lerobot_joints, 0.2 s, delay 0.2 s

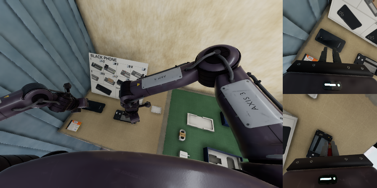R joints 95 -6 -117 94 -62 4 74, 362 79 909, 0 0 -100, -91 -42 0, 10. L joints 95 96 -114 130 -55 -31 -51, 402 382 971, 44 12 -89, 26 -97 0, 17. Torso joints 809. Base. Head 5 54. Camera 128 10 1510, 58 5 -81, 9 -100 0
{"right_j1.pos": 95.4, "right_j2.pos": -5.8, "right_j3.pos": -117.5, "right_j4.pos": 93.7, "right_j5.pos": -61.6, "right_j6.pos": 3.7, "right_j7.pos": 74.0, "right_grip.pos": 10, "left_j1.pos": 95.4, "left_j2.pos": 96.4, "left_j3.pos": -114.0, "left_j4.pos": 129.8, "left_j5.pos": -54.6, "left_j6.pos": -31.1, "left_j7.pos": -51.1, "left_grip.pos": 16, "t1.pos": 808.6, "forward.pos": 0.0, "left.pos": 0.0, "turn_left.pos": 0.0, "pan.pos": 5.1, "tilt.pos": 54.0}

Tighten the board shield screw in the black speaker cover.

{"right_j1.pos": 102.7, "right_j2.pos": -9.8, "right_j3.pos": -124.4, "right_j4.pos": 95.8, "right_j5.pos": -52.6, "right_j6.pos": 9.0, "right_j7.pos": 29.3, "right_grip.pos": 0, "left_j1.pos": 95.4, "left_j2.pos": 96.4, "left_j3.pos": -114.0, "left_j4.pos": 129.9, "left_j5.pos": -54.7, "left_j6.pos": -31.0, "left_j7.pos": -51.1, "left_grip.pos": 16, "t1.pos": 808.3, "forward.pos": 0.0, "left.pos": 0.0, "turn_left.pos": 0.0, "pan.pos": 5.2, "tilt.pos": 54.0}
